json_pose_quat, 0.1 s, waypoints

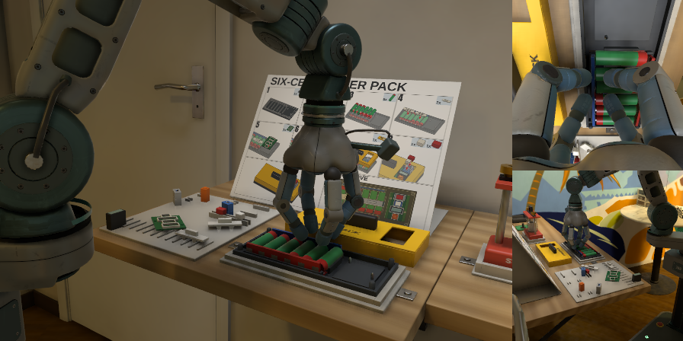R 388 -425 851, 0 0 -100, -45 89 0, 28, tips 0 -24 157, 23 0 157, 0 24 157, -23 0 157. Base. Camera -248 -485 1095, 94 23 -24, 24 -97 2
{"arm": {"position": [0.388, -0.425, 0.851], "rotation": [0.002, 0.230, -0.973, -0.001], "gripper": 0.028, "thumb": [0.000, -0.024, 0.157], "index": [0.023, 0.000, 0.157], "middle": [0.000, 0.024, 0.157], "ring": [-0.023, 0.000, 0.157]}, "base": [0.000, 0.000, 0.000]}

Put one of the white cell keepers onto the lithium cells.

{"arm": {"position": [0.366, -0.418, 0.872], "rotation": [0.001, 0.225, -0.974, 0.000], "thumb": [0.000, -0.023, 0.157], "index": [0.022, 0.000, 0.157], "ring": [-0.024, 0.000, 0.157]}, "base": [0.000, 0.000, -0.001]}
